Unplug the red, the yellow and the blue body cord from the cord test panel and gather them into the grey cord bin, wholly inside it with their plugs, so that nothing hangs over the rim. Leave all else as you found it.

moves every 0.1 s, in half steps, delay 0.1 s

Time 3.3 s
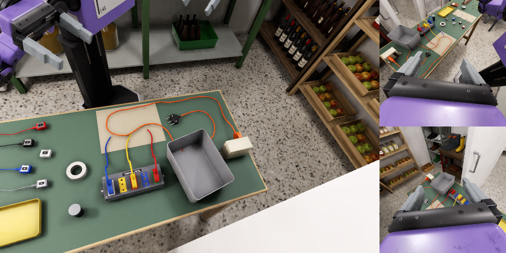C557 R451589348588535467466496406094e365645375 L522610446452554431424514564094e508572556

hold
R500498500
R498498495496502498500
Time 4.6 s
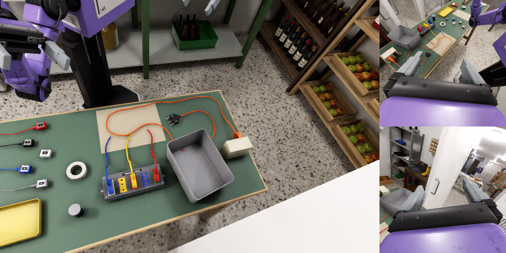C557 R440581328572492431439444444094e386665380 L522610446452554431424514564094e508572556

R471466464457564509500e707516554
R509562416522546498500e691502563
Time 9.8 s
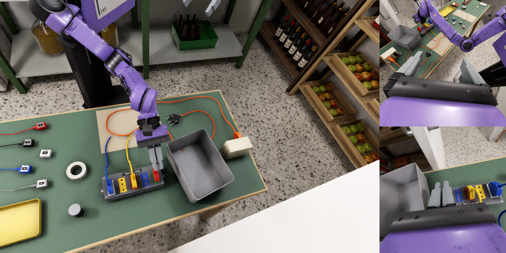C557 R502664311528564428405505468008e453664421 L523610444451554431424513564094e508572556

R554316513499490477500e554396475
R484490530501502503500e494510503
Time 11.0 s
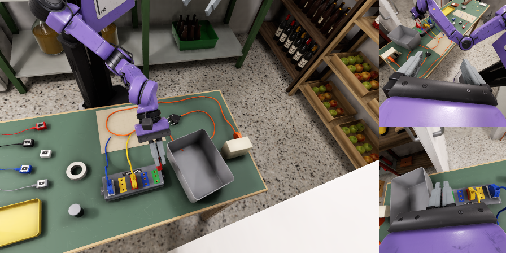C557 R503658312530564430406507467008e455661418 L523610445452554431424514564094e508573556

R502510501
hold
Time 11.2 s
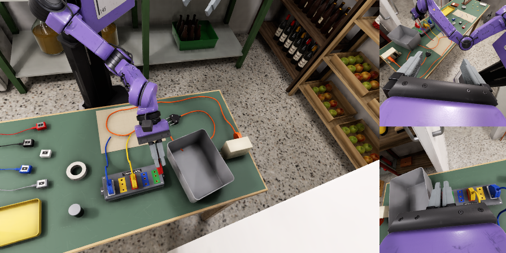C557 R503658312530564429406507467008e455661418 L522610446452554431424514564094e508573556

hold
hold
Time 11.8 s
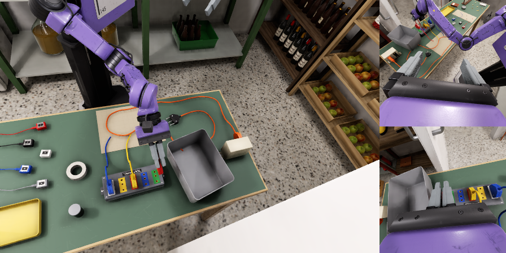C557 R503659311530564430406507467008e454661418 L522610446452554431424514564094e508573556

hold
hold
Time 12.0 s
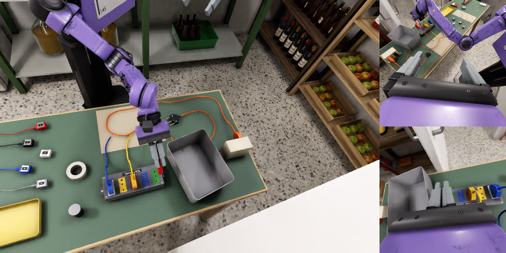C557 R503659312530564429406507467008e454661418 L523610446452554431424514564094e508573556

hold
hold
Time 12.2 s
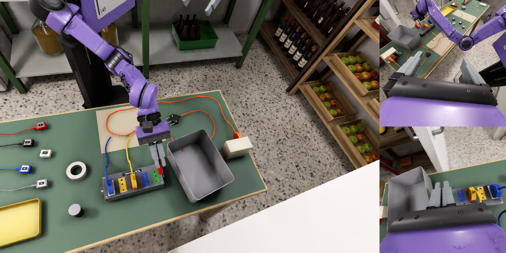C557 R503659311530564430406507467008e454661418 L523610446452554431424514564094e508573556

hold
hold
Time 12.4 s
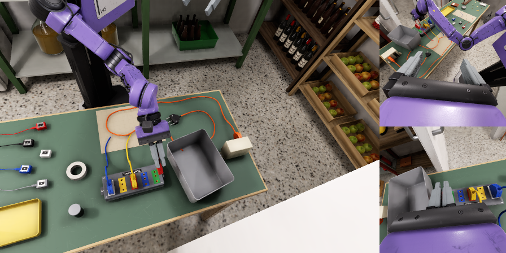C557 R503659312530564429406507467008e454661418 L523610446452554431424514564094e508573556

hold
hold
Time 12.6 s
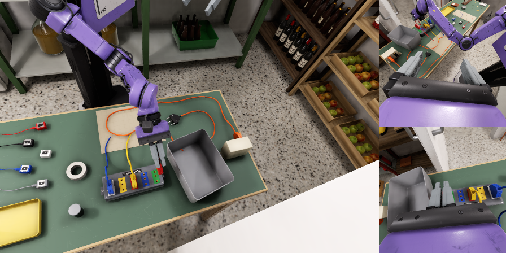C557 R503659311530564429406507467008e454661418 L523610446452554431424514564094e508573556

hold
hold
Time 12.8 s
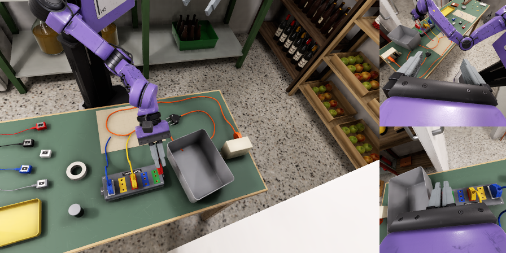C557 R503659311530564429406507467008e454661418 L523610446452554431424514564094e508573556

R503478499501498498500
R504454500501498494500
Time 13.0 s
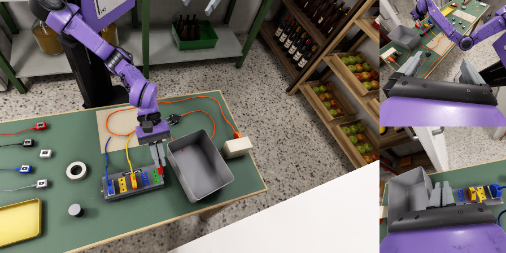C557 R503659311530564429406507467008e454661418 L523610446452554431424514564094e508573556

R507422499502496492500e533446497
R512402499504496488500e538432493
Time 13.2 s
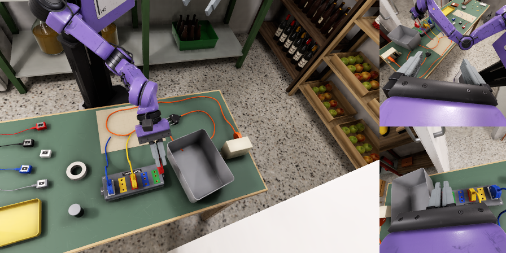C557 R503656311531564430406509466008e455660418 L523610446452554431424514564094e508573556

R519386499504494488500
R529384497505494487500
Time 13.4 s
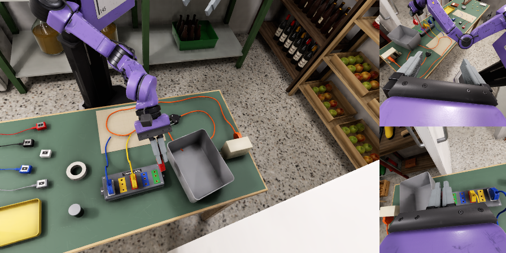C557 R504648311534564431407512465008e458655418 L522610446452554431424514564094e508573556

R538384493504494484500e532410479
R548390491505494482500
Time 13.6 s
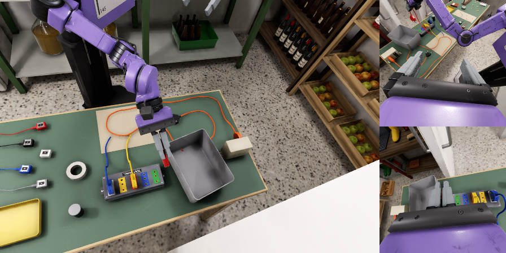C557 R506639311537563432408516464008e461649416 L523610446452554431424514564094e508572556

R559396491505492482500
R566402490504492484500e515404476
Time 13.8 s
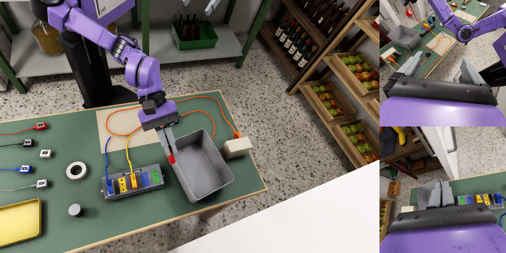C557 R510630310542563434410521463008e463642414 L522610446452554431424514564094e508573556

R564420491503494486500e511412479
R552440492502494488500e508424489
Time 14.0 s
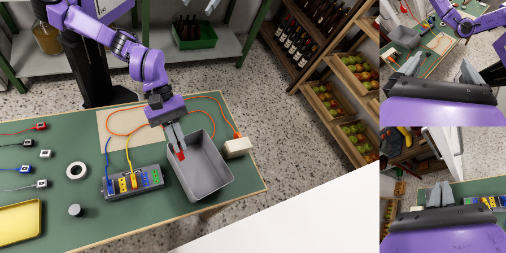C557 R515623309545562436411525461008e464635412 L523610446452554431424514564094e508573556

R534464496
hold
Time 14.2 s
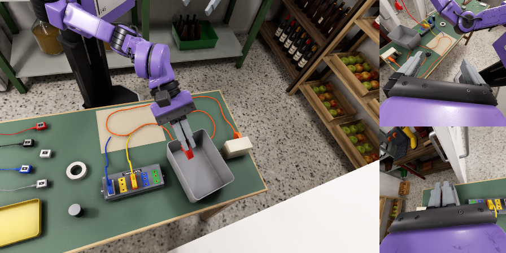C557 R520618309548561437413528460008e465628410 L523610446452554431424514564094e508573556

hold
hold
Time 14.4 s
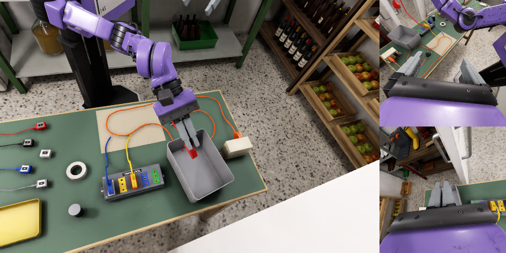C557 R521617309549560437413529459008e465625410 L522610446452554431424514564094e508572556

hold
hold
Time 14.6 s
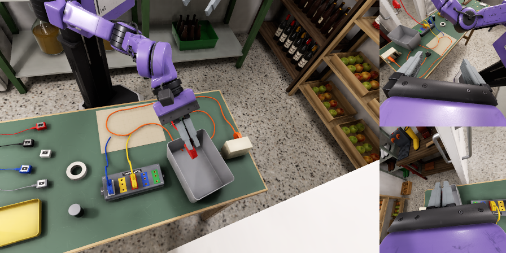C557 R521617308550560437413529459008e465625410 L522610446452554431424514564094e508572556

hold
hold
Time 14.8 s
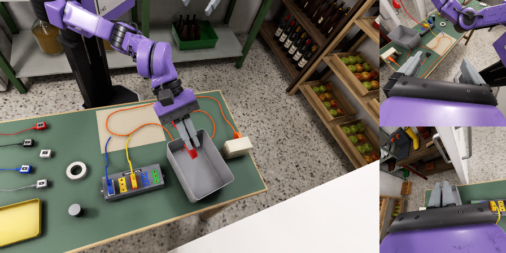C557 R521617308550560437413529459008e465625410 L523610446452554431424514564094e508572556

hold
R519502499496494498500
R542506498491488495500
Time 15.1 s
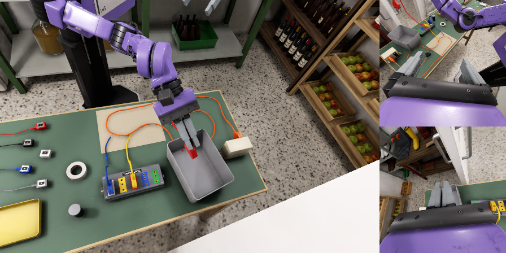C557 R521617308550560437413529459008e465625410 L523610446452554431424514564094e508572556

R575512495483480493500
R601516493478472490500
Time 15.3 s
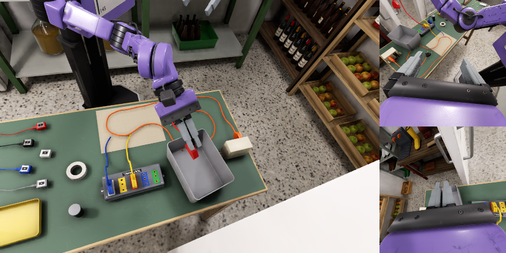C557 R523617308551559438414529457008e465625410 L522610446452554431424514564094e508572556

R619520493474466489500e492486485
R625522495471462487500
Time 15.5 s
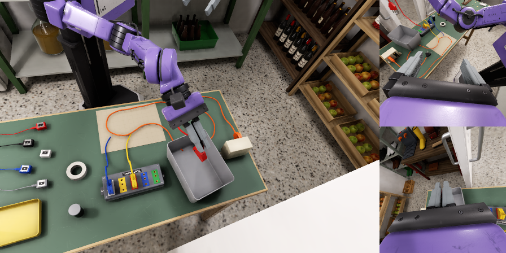C557 R530618308556555438418528450008e465625409 L522610446452554431424514564094e508572556

R623530495471462487500
R613544497473460488500
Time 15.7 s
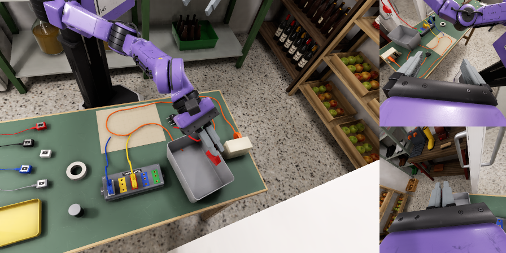C557 R540620307564549440424526441008e464623407 L523610446452554431424514564094e508572556

R584568500479462489500
R554592501487466491500
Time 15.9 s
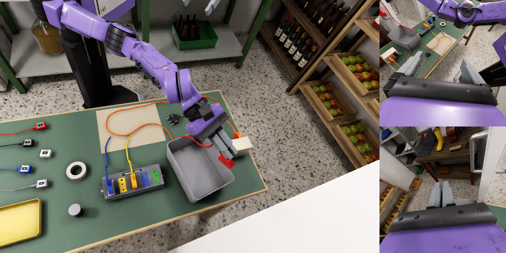C557 R549623307571542444431523431008e462622403 L523610446452554431424514564094e508572556

R523610503499478493500
R503618504510490494500
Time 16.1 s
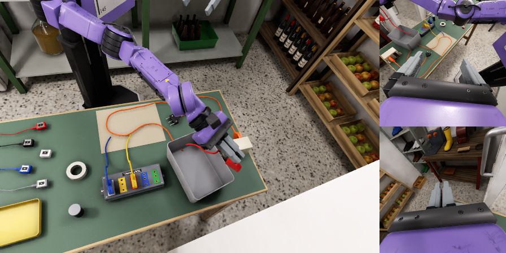C557 R555629307577538449439522424008e460623399 L523610446452554431424514564094e508572556

R490616506522504493500
R480612508530516495500
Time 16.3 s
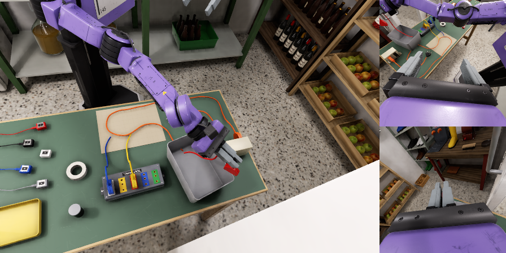C557 R556638307580537453443524421008e459626398 L523610446452554431424514564094e508572556

R477606508536524497500
R476600507540528497500
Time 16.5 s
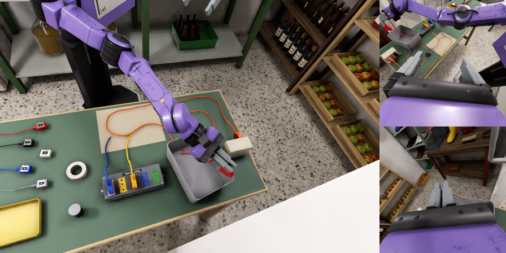C557 R555647307580539454442530425008e459630399 L522610446452554431424514564094e508573556

R476596507540530497500
R476596507540530497500
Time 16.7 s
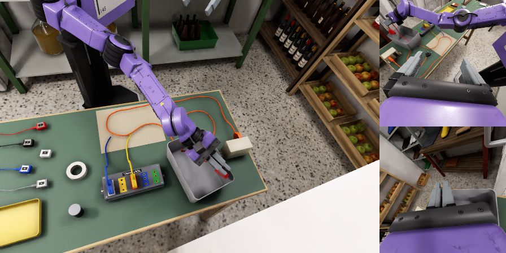C557 R553655308577543453437538432008e460633401 L523610446452554431424514564094e508573556

R476590507536528497500
R480582508533526497500e494526503
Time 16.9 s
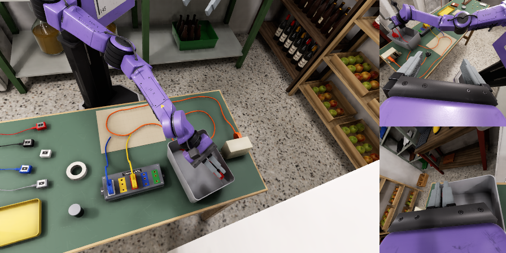C557 R551663309573548451432546442008e460635403 L523610446452554431424514564094e508573556

R485568508528522499500
R488550505521516500529
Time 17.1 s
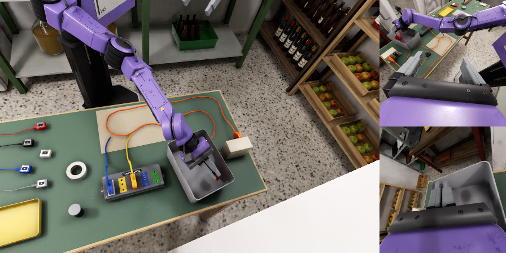C557 R549670309570551451429552452008e460636403 L523610446452554431424514564094e508572556

R492532502
R495516502507504499500
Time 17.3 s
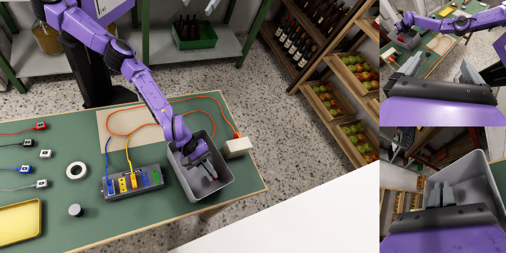C557 R548675310568555451427555460022e459638403 L523610446452554431424514564094e508572556

R497504501503502499500
hold
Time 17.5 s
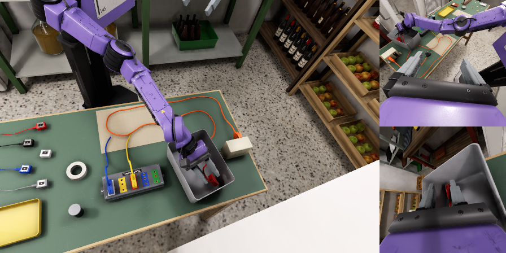C557 R548676310567556451426556462037e459638403 L522610446452554431424514564094e508572556

hold
hold
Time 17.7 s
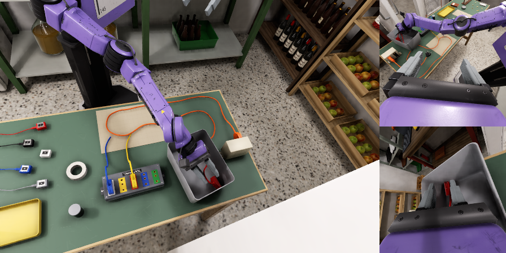C557 R548677310567556451426556463037e459638403 L522610446452554431424514564094e508572556

R489484508
R475466516
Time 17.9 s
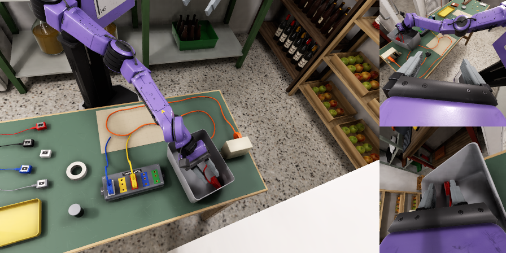C557 R548676310567556451426556463037e459638403 L523610446452554431424514564094e508572556

R455442526498500504500
R437426530495502509500
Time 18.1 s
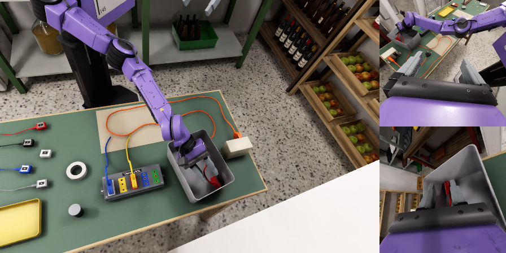C557 R546674311567556451426556463037e461639406 L523610445452554431424514564094e508572556

R413418524491504518500
R399422514487508525500
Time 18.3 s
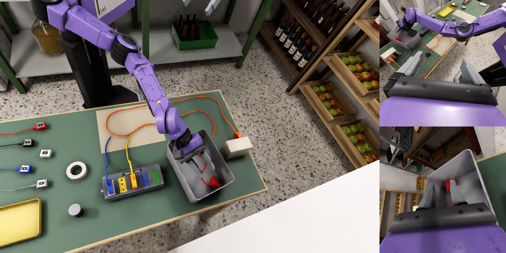C557 R541668313566556450425554462037e463639412 L523610446451554431424514564094e508572556

R416442505490508522500e506516540
Re492532511
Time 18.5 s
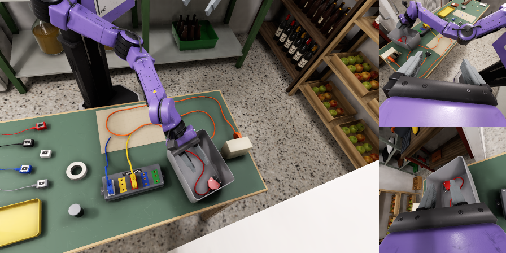C557 R533662314561559447421548462037e465639419 L523610446451554431424514564094e508572556

Re482546488
Re476550478
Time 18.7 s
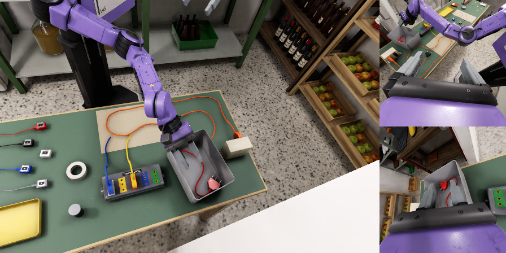C557 R529659315558560445418544463037e465641421 L522610446451554431424514564094e508573556

R474500497496502507503e477550488
R431496502491504518500e480550508
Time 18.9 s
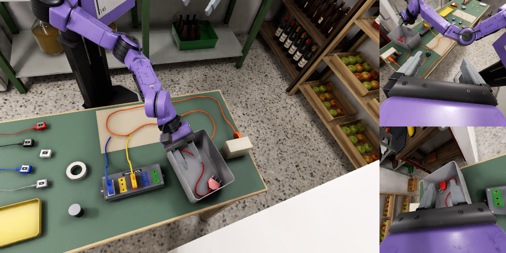C557 R529659314557561445418544463037e463645419 L523610446452554431424514564094e508573556

R385494502486508526500
R358498503482510534500
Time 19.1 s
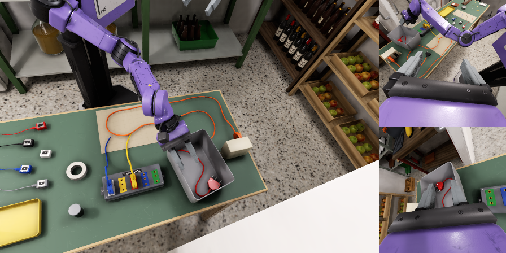C557 R523659314554562442416539463040e462649419 L523610446451554431424514564094e508573556

R347504502483510536504
R343510500482512538500e478550533
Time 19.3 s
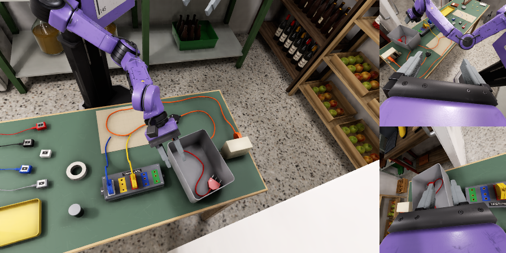C557 R512659315547563438412530464044e461653422 L522610446451554431424514564094e508573556

R344516498483512536500e467558523
R349528494483512536500e454570514
